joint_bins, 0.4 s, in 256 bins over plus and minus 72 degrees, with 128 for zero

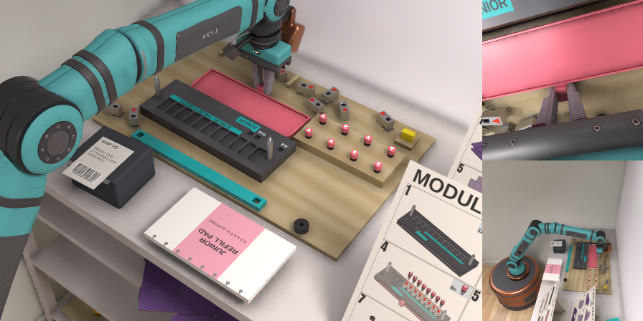R joints 7 31 69 0 80 -1, 951 -105 850, 1 0 -100, 9 100 0, 16. Camera -61 -721 1820, 59 39 -71, 55 -84 -1

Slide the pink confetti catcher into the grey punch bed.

128 124 134 128 126 128 21
